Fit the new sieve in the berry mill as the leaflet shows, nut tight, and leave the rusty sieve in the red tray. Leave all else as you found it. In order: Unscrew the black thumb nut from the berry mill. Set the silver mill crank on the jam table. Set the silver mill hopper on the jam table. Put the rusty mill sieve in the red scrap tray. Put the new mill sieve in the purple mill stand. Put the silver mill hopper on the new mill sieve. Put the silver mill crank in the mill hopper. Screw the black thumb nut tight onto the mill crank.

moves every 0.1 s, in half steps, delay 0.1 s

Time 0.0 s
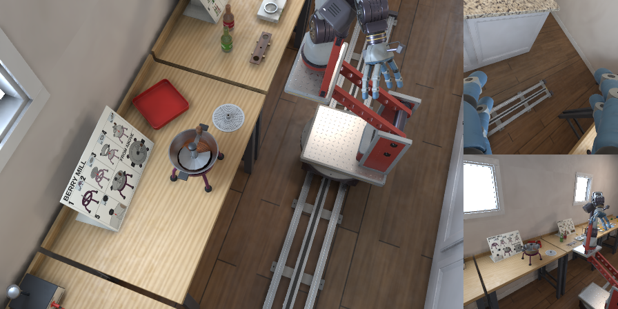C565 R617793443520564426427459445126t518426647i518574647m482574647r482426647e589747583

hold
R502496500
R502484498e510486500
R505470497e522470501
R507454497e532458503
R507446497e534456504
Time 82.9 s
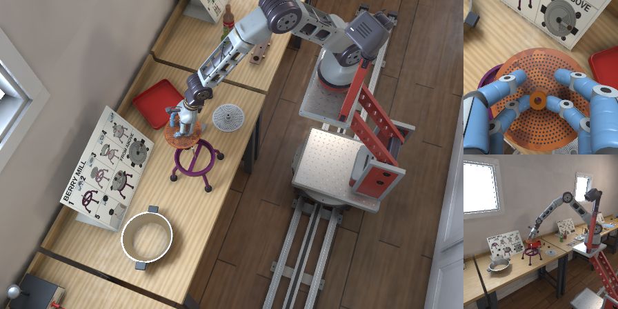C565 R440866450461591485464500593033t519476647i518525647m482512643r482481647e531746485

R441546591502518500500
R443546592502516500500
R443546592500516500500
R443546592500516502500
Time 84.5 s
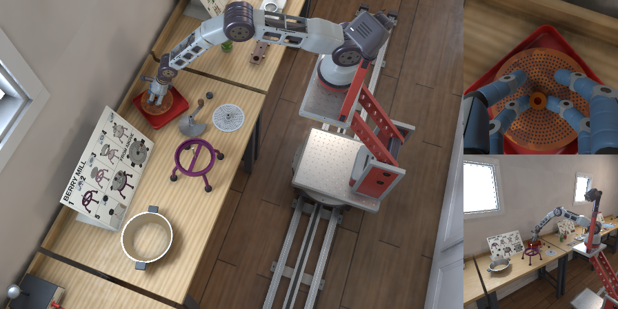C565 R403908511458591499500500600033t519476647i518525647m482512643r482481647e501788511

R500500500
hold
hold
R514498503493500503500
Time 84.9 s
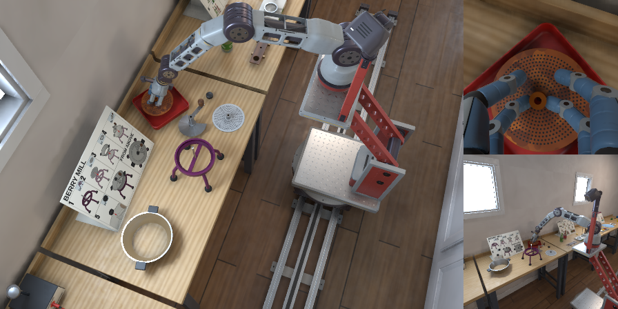C565 R403909511458591500499500600033t519476647i518525647m482512643r482481647e501788511

R524498510488500506500
R522514511488500506500
R509532504
R504542501
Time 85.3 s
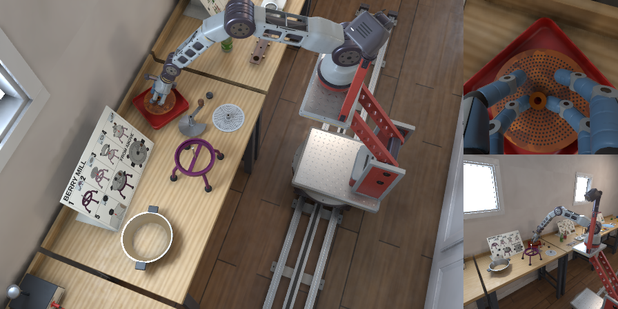C565 R407909512455589495499506600033t519476647i518525647m482512643r482481647e502786514

R502532500
R500524500
R500518500
R500508500
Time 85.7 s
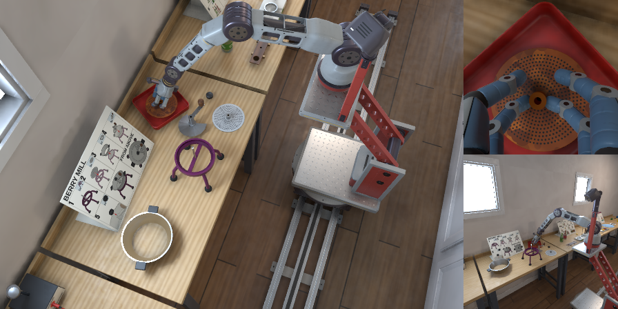C565 R407916512455589494499507600033t519476647i518525647m482512643r482481647e500791514

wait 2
R500500500
hold
Rm500493497r500507498
Rm500499500r500501500
Rt500499500i500501500m500501500r500499500
hold
Rt500498500i500502500m500501500r500500499
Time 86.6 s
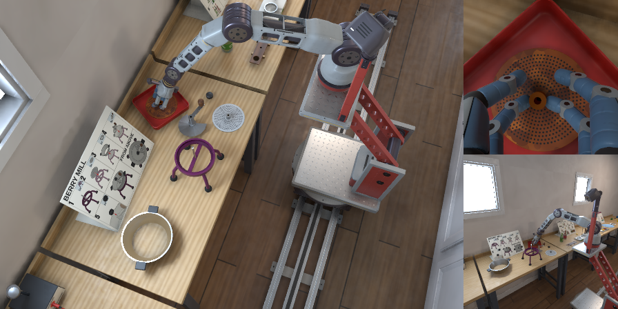C565 R407917512455589494499507600034t519475647i518525647m482514644r482479647e500792514

Rt500498500i500502500m500501500r500499500
Rt500496500i500504500m500504500r500496500
Rt500498500i500503500
Ri500501500m500505501
Rt500501500i500499500m500508502r500496500
Rm500508502r500497499
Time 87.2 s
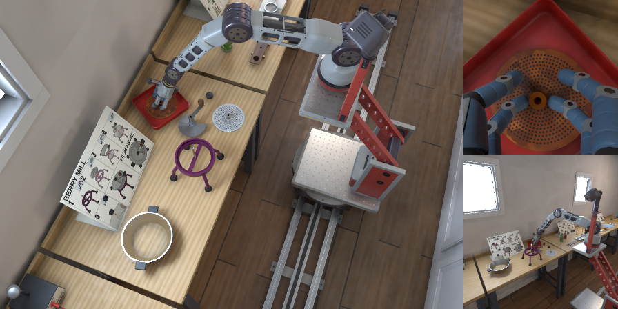C565 R407917512455589494499507600041t519472647i518529647m482518644r482476647e500792514

Rm500507502
hold
Rm500504501
Rm500504501
R500500500t500499499i500501499m500506501r500499500
R500488500m500508501r500498500
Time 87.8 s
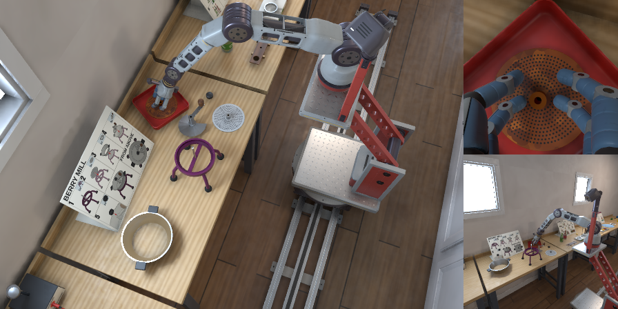C565 R407917512455589494499507600039t519472647i518528647m482524646r482473646e500792514

R500472500t500498500i500501500m500508501
R502446500m500503500
R506426499m500499500
R521410497
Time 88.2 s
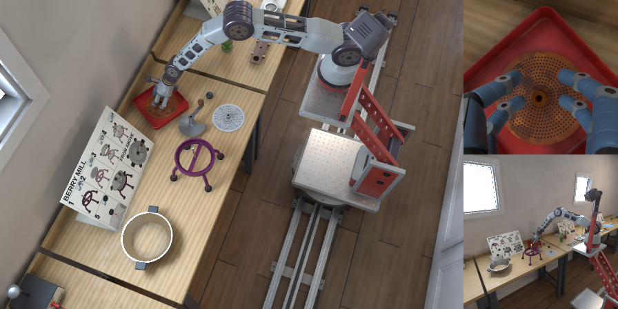C565 R407912512455589494499507600042t519471647i518529647m482532647r482471646e501787514

R539406492502500498500m500498500
R560412487502498498500
R576426482502496498500
R593444480502496498500
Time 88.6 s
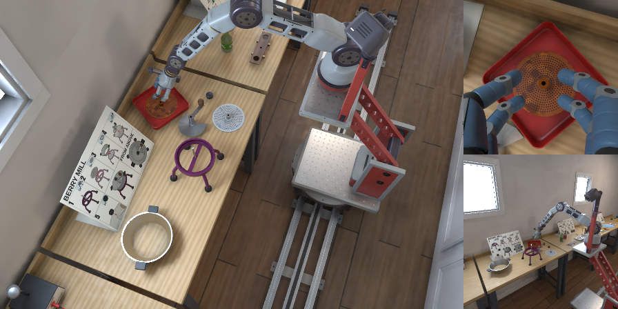C565 R414894511455589495499506600043t519470647i518529647m482530647r482471646e508770513

R597458477502496498500
R588476481504498499500
R571488485505498497500
R563494485507498497500
